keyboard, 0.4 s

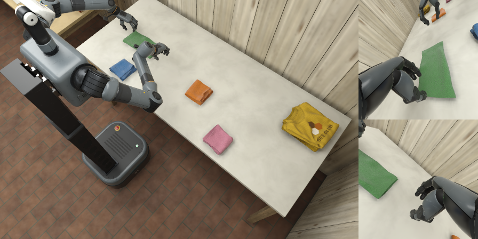R -179 1326 1106, 4 100 7, 60 -8 80, 40, tips 17 19 124, 26 75 125, 6 76 125, -15 76 121. L -401 1353 1367, 7 100 0, -98 7 20, 42, tips 17 -18 123, 26 -76 125, 6 -77 125, -15 -77 121. Base. Camera 2230, -4 90 44, 100 4 0

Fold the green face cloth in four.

R> d18 r1 s62 k1 e6 j1 x2 thumb 0 1 -1 index 0 -2 0 ring 0 -1 -1 L> a3 f7 s5 k1 e11 l1 z2
